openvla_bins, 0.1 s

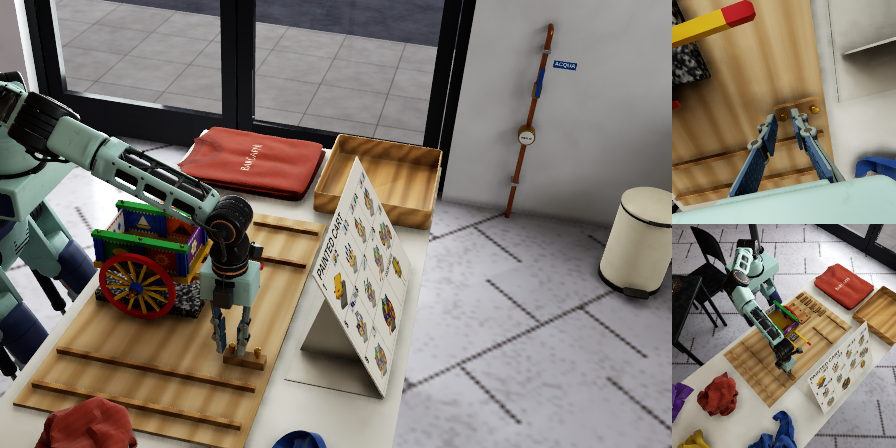R -197 223 1432, -7 82 57, 98 17 -12, 26. Base. Camera 1070, 7 -82 -57

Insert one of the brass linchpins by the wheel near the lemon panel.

128 128 128 128 128 128 0 128 128 128
